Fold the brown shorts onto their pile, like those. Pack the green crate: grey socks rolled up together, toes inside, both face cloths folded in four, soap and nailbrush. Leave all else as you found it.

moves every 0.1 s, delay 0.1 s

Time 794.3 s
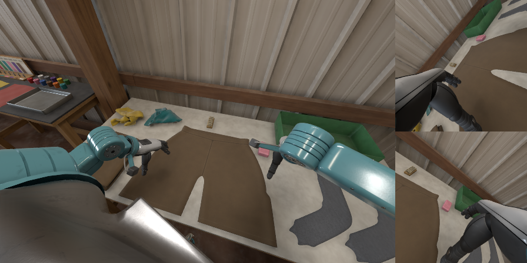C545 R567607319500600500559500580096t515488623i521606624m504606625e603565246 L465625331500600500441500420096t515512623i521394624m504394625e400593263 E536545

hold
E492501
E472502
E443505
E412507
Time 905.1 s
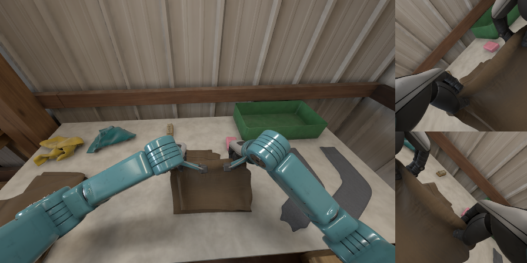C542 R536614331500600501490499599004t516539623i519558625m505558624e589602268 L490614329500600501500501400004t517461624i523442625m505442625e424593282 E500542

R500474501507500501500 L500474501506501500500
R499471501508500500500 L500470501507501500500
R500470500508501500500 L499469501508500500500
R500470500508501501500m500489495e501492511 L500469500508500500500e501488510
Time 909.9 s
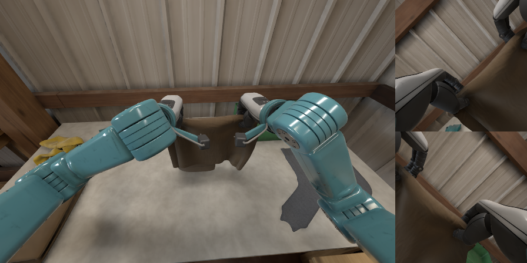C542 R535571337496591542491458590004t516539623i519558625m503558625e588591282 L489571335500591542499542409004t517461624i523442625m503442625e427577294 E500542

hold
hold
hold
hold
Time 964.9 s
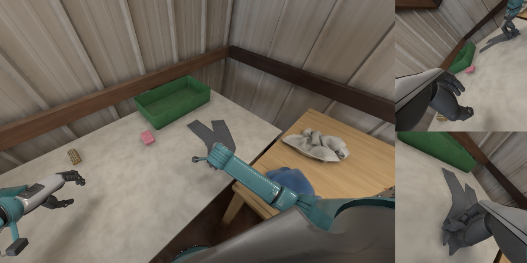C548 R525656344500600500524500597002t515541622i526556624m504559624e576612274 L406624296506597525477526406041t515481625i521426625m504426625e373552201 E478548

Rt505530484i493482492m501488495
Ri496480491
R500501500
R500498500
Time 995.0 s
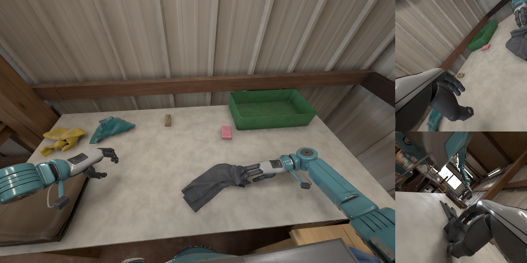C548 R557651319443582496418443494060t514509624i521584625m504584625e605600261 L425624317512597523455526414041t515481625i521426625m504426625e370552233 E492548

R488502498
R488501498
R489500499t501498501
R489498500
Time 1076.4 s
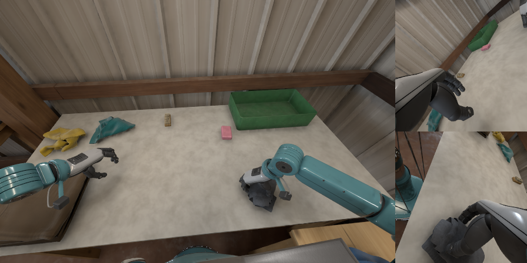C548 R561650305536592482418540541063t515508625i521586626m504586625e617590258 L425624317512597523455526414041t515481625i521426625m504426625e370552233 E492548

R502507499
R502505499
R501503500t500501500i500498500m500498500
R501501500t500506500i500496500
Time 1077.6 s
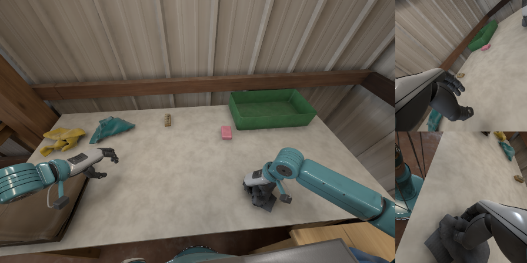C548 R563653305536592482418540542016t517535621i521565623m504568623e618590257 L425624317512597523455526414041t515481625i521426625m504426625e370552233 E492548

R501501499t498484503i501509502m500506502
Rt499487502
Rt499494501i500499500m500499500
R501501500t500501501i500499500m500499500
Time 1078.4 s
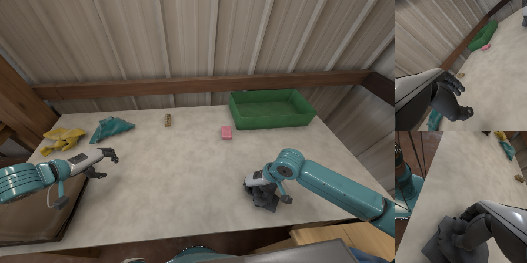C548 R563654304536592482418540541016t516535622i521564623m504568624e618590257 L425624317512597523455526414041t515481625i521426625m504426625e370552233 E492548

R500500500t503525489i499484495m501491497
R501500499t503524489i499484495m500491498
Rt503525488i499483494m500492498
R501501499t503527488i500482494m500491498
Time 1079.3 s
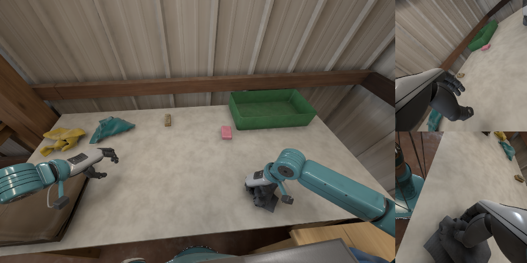C548 R564653304536592482418540542008t516538622i520561624m504561624e619589256 L425624317512597523455526414041t515481625i521426625m504426625e370552233 E492548

R502500499t503531485m501489496
R503499498i498479491
R503499498t502532484
Ri497479491m501489495
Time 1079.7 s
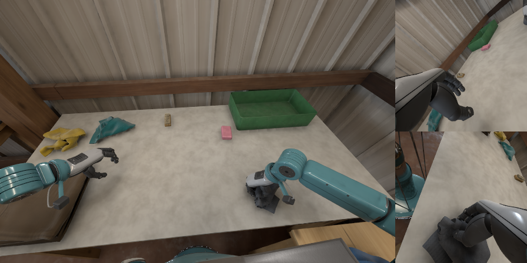C548 R565653303536592482418540542008t517537623i521560624m504561624e619588256 L425624317512597523455526414041t515481625i521426625m504426625e370552233 E492548

Rt503532484i500478491
R501501500
Rt502534483i494480491m500488495
Ri492482492
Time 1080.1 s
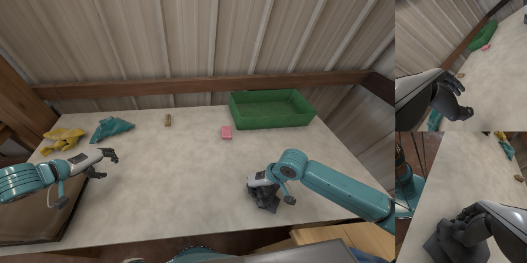C548 R565653303536592482418540542008t518536624i528557624m505561624e620588256 L425624317512597523455526414041t515481625i521426625m504426625e370552233 E492548

hold
Ri493480491
hold
Ri499478490
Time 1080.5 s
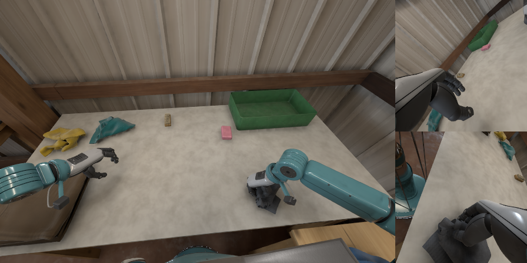C548 R565653303536592482418540541007t515537623i517559624m504560624e620588256 L425624317512597523455526414041t515481625i521426625m504426625e370552233 E492548

hold
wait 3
R500499500501500501500
R501498499502500503500
R503496498503500506500
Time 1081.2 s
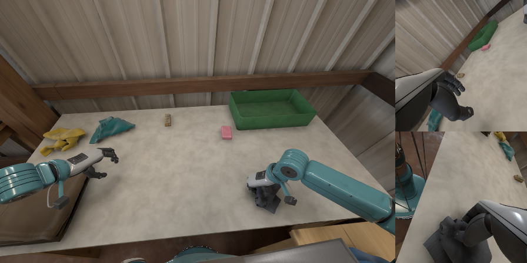C548 R565652303534592483418538542007t515537623i516559624m504560624e621587255 L425624317512597523455526414041t515481625i521426625m504426625e370552233 E492548

R505494497504500509500
R506492497506500512500
R506491497507500514500
R506491497507500514500
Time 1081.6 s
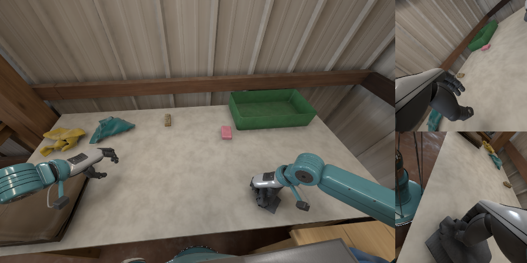C548 R567650302519598491413521544007t515538623i516559624m504560625e628579249 L425624317512597523455526414041t515481625i521426625m504426625e370552233 E492548

R507491496507500514500
R508492495507500514500
R508493495507499514500
R508494495506499514500
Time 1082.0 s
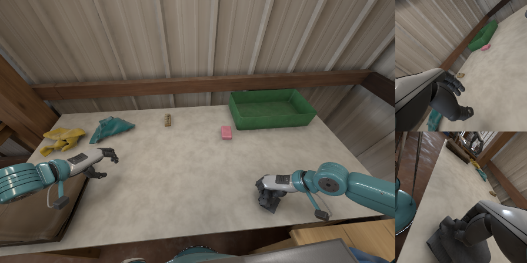C548 R569646301499600500410499544007t515538623i516560624m504560625e635564246 L425624317512597523455526414041t515481625i521426625m504426625e370552233 E492548

R508494496506500514500e507479494
R509495497507501513500e501502475
R510496495507501513500e494523455
R512496493507500514500e487534447
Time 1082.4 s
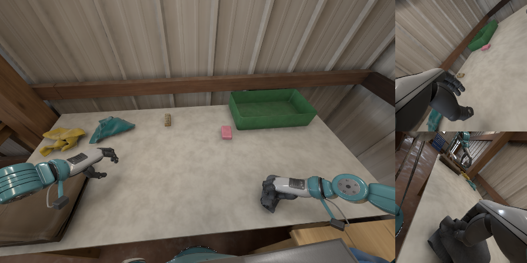C548 R572644299480598510413478544007t515538623i516560624m504560625e636563237 L425624317512597523455526414041t515481625i521426625m504426625e370552233 E492548

R512497493507500514500
R512500493507500512500
R512502493506499510500
R512503493504499509500
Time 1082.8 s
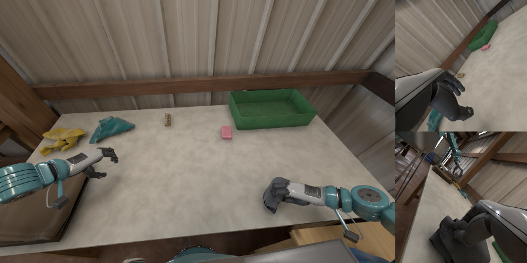C548 R577643296463591519418459540007t515538623i516560625m504560625e628575220 L425624317512597523455526414041t515481625i521426625m504426625e370552233 E492548

R512504493504500509500
R511506493504500508500
R511507494503500507500
R510508494502500505500
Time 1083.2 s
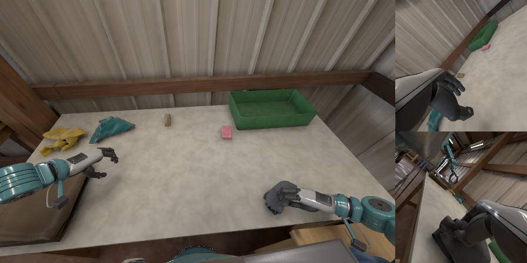C548 R581645294453585523424447537007t515539623i516560625m504560625e623581216 L425624317512597523455526414041t515481625i521426625m504426625e370552233 E492548

R509509495502500505500
R508508495502499504500
R507508495502499504500
R505506497
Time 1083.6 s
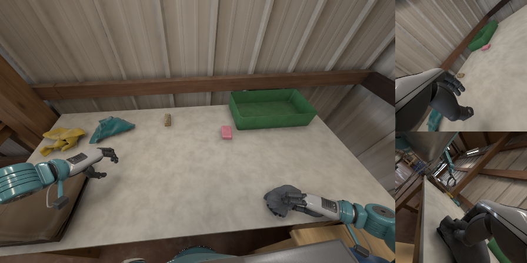C548 R584648292447581525427442535007t515539623i516560625m504560625e620585216 L425624317512597523455526414041t515481625i521426625m504426625e370552233 E492548

R503504498501500502500
R502502499
hold
hold
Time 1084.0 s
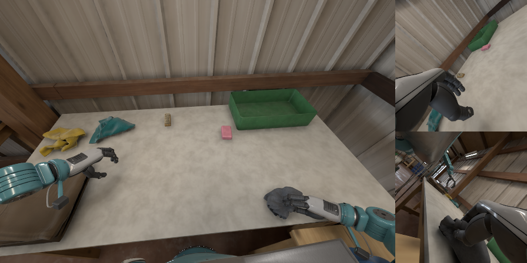C548 R585649291446580526428440534007t515539623i516560625m504560625e619586216 L425624317512597523455526414041t515481625i521426625m504426625e370552233 E492548

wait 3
R499499500
R498498501t503524489i504481493m500491496
Rt501506498i504493498m500498499
R498499501t500494501i503500500m500501500
R498498501t498489501i502506500m500506500
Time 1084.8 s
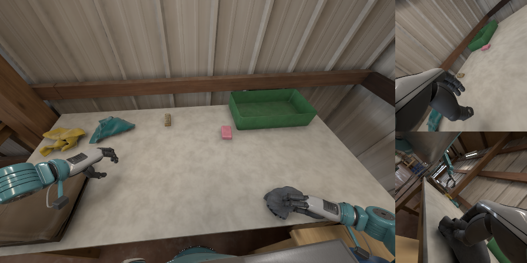C548 R585648291446580526428440535009t516537624i520561625m504561625e619586216 L425624317512597523455526414041t515481625i521426625m504426625e370552233 E492548

R498498501t498494500i501502500m500502500
R498498501t499491500i501507500m500507500
R498499501t499492500i500504500m500504500
Rt500495500m500503500
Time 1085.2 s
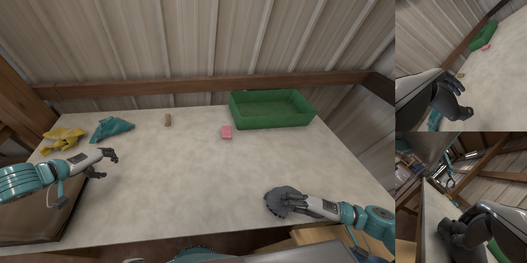C548 R584648292446580526428440534026t515526624i521567625m504567625e619586216 L425624317512597523455526414041t515481625i521426625m504426625e370552233 E492548

Rt500499500i500502500m500501500
R501499499i500502500m500502500
R504499498e503495500
R508498497m500501500
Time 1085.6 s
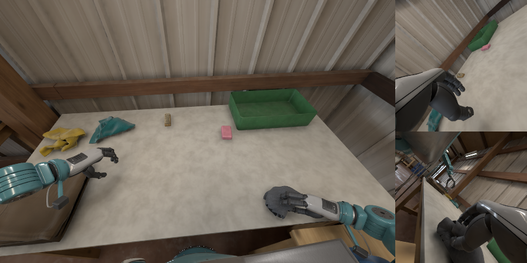C548 R584648292446580526428440534031t515523624i521569625m504569625e620586216 L425624317512597523455526414041t515481625i521426625m504426625e370552233 E492548

R510496495t500498500i500503500m500503500
R510491495499501499500t500492500i500508500m500508500
R508486497499501498500t500487500i500513500m500513500
R504483499499502497500i500511500
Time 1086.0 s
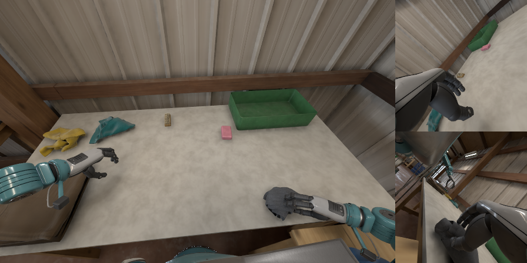C548 R588645290447581526428441536042t515519624i521576625m504576626e622582214 L425624317512597523455526414041t515481625i521426625m504426625e370552233 E492548

R501482500498502497500
R500483501498502498500t501497500
R500485501499501498500m500501500
R500490501e499497494
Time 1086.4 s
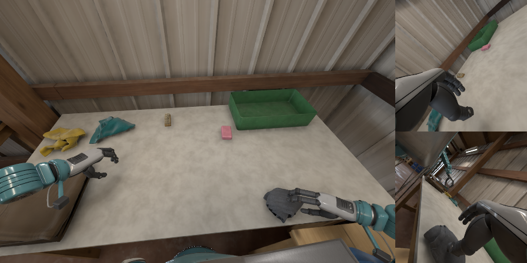C548 R589638290451583525426445539059t515510624i521584625m504584625e624577211 L425624317512597523455526414041t515481625i521426625m504426625e370552233 E492548

R500494501500501499500e496503495
R500497500
hold
hold
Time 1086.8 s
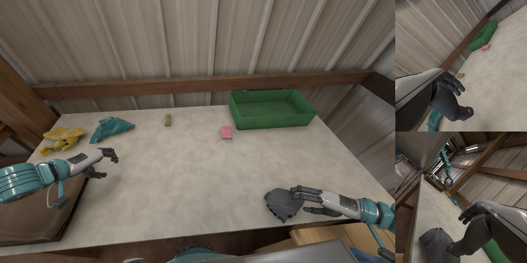C548 R589635290452584526426446540060t515509624i521584625m504584625e623577209 L425624317512597523455526414041t515481625i521426625m504426625e370552233 E492548

hold
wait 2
R497500499499499500500e498503500
R492500498497497499500e496506500
R487500497495495497500e494509500
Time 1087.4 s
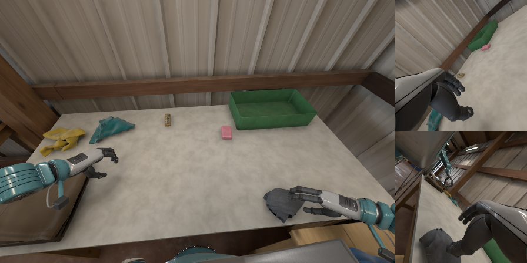C548 R587636290452585523425447539060t515509624i521584625m504584625e622578209 L425624317512597523455526414041t515481625i521426625m504426625e370552233 E492548

R484500496494494495500e492512500
R483501496492494492500e489516500
R485502499491496489500e487519501
R489502502491499487500e485520503
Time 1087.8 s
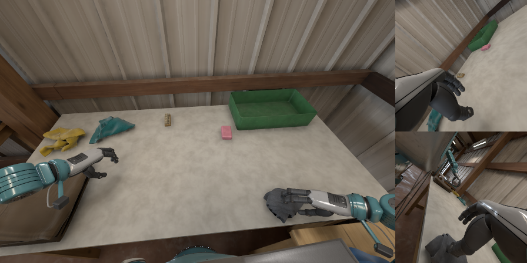C548 R581636288461591510417460538060t515509624i521584625m504584625e618584209 L425624317512597523455526414041t515481625i521426625m504426625e370552233 E492548

R494502506491503485500e484520504
R498500509492507483500e483520505
R502498512493510483500e483520506
R506496514495513485500e484518506
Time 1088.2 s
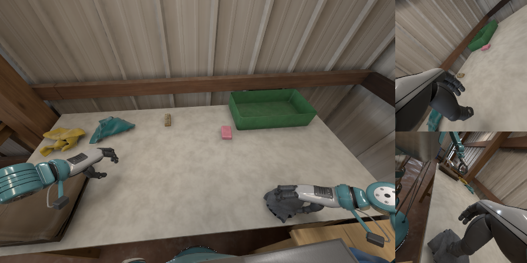C548 R581637291483599501414485549060t515509624i521584625m504584625e611593211 L425624317512597523455526414041t515481625i521426625m504426625e370552233 E492548

R508495514497514487500e486515505
R507494512499513489500e489511504
R506495508500510492500e492508503
R504497505500506496500e495504502
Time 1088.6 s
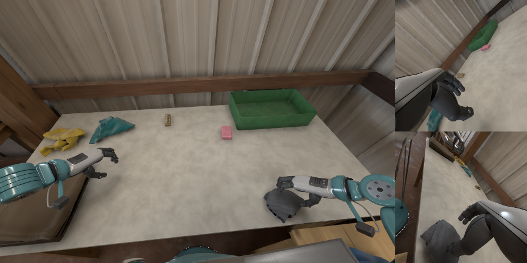C548 R584634296499600500423499564060t515509624i521584625m504584625e606598213 L425624317512597523455526414041t515481625i521426625m504426625e370552233 E492548

hold
hold
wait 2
Rt500494500i500506500m500506500
R500500499500501500500t500488500i500512500m500512500
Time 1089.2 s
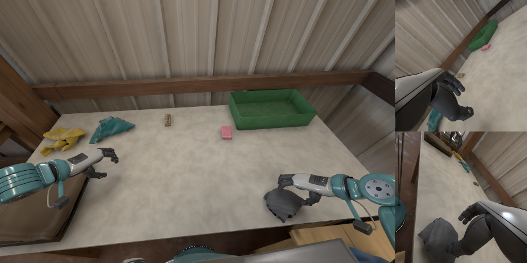C548 R585634296500600500424500565060t515509624i521584625m504584625e605598213 L425624317512597523455526414041t515481625i521426625m504426625e370552233 E492548

R500501499t500484500i500516500m500516500
R499502499500502500500t500484499i500513500m500516500
R499503498500503500500t500490498i500508499
R499503498500503500500i500504499
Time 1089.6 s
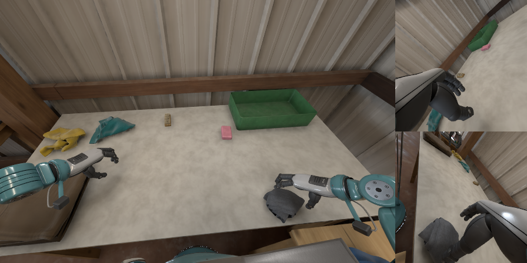C548 R584635296500600500426500567096t515491624i521603625m504603626e604599212 L425624317512597523455526414041t515481625i521426625m504426625e370552233 E492548

R500503498500503500500
R500504498500503500500
R500504498500503500500
R499503498500503500500
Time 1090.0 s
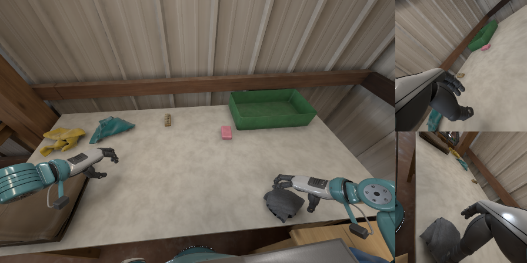C548 R584636295500600500429500570096t515488623i522605624m504606626e603599211 L425624317512597523455526414041t515481625i521426625m504426625e370552233 E492548

R499503498500503500500
R499503498500503500500
R499503498500503500500
R499503498500503500500
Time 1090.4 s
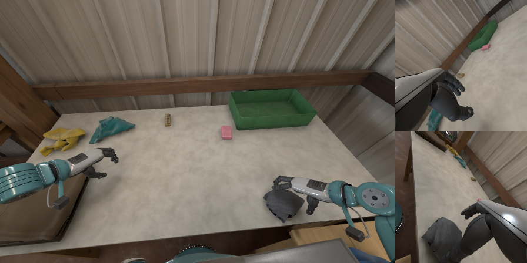C548 R584638294500600500432500574096t515488623i522606624m504606626e600599208 L425624317512597523455526414041t515481625i521426625m504426625e370552233 E492548

R499503498500503500500
R500503498500503500500
R500503498
R500503499500502500500
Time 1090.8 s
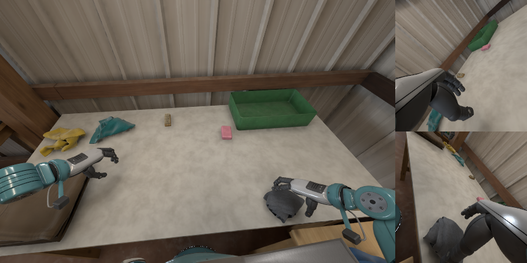C548 R584639293500600500435500576096t515488623i522606624m504606626e599600207 L425624317512597523455526414041t515481625i521426625m504426625e370552233 E492548

R499502499
R499501500500501500500
R500502500
R500504500
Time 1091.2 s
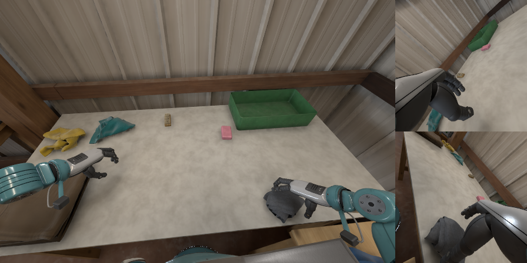C548 R584640293500600500437500577096t515488623i522606624m504606626e598600206 L425624317512597523455526414041t515481625i521426625m504426625e370552233 E492548

R500507500
R500510500
R500513500
R500515500
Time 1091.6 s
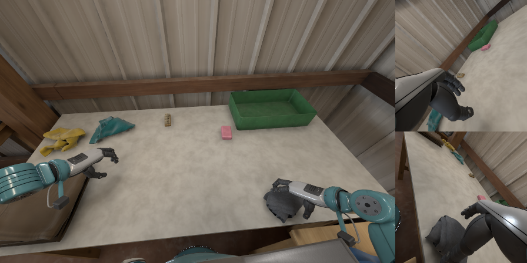C548 R584643293500600500437500577096t515488623i522606624m504606626e597600206 L425624317512597523455526414041t515481625i521426625m504426625e370552233 E492548

R500516500
R500516500
R500516499
R500515500
